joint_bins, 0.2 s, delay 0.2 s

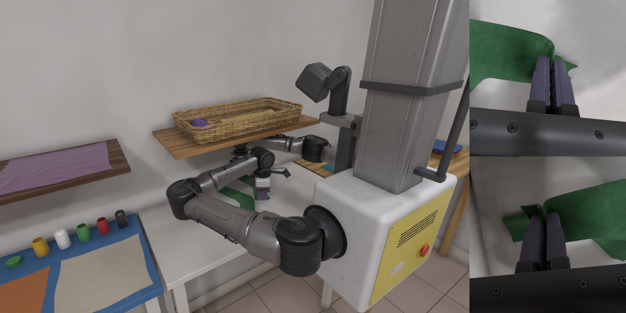R joints 88 3 -81 55 84 -96 -61, 640 13 94, -1 0 -100, -92 -39 1, 4. L joints 86 27 -81 116 90 -97 -33, 423 51 95, 1 -1 -100, -84 54 -1, 3. Torso joints 345. Base. Camera -268 561 664, 79 -45 -41, -51 -86 -4

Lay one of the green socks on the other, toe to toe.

129 120 128 117 126 129 126 15 128 134 129 130 128 128 123 3 128 128 128 128
